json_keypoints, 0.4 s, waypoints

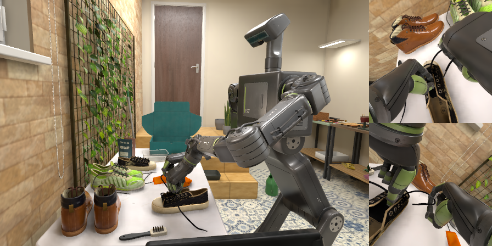R 435 -125 92, 46 2 -89, 89 1 46, 0, tips 18 36 106, 22 49 107, 7 45 62, -10 43 56, -22 42 51. L 412 -36 66, -14 -16 -98, -99 2 14, 0, tips 14 -42 124, 17 -53 126, 6 -44 69, -10 -41 61, -21 -40 55. Base. Camera 643 811 467, -29 -95 -13, -96 29 2
{"right": {"points": [380.4, -127.0, 199.2, 426.3, -124.8, 87.9, 444.1, -124.6, 97.0], "thumb": [17.6, 35.7, 106.0], "index": [21.9, 48.9, 107.0], "middle": [6.6, 45.0, 62.4], "ring": [-10.2, 43.4, 55.8], "little": [-21.8, 41.8, 51.0]}, "left": {"points": [429.2, -15.8, 183.4, 402.4, -35.4, 67.6, 422.2, -35.8, 64.8], "thumb": [14.0, -41.6, 123.8], "index": [17.4, -52.9, 125.6], "middle": [6.4, -43.8, 68.5], "ring": [-10.0, -41.3, 60.9], "little": [-21.2, -40.0, 54.8]}, "base": [0.0, 0.0, 0.000]}

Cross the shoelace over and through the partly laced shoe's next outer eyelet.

{"right": {"points": [373.2, -96.0, 177.3, 433.5, -124.7, 77.2, 449.8, -124.2, 88.8], "thumb": [18.5, 42.5, 103.0], "index": [20.5, 43.1, 103.2], "middle": [6.5, 44.8, 63.1], "ring": [-10.3, 43.7, 55.6], "little": [-21.2, 41.1, 51.3]}, "left": {"points": [414.5, -1.7, 182.1, 391.1, -38.9, 69.6, 418.7, -36.8, 66.6], "thumb": [14.5, -29.8, 124.5], "index": [14.8, -63.6, 125.3], "middle": [6.4, -43.8, 74.5], "ring": [-10.0, -40.3, 65.9], "little": [-21.4, -39.9, 58.7]}, "base": [-0.2, -0.1, 0.000]}
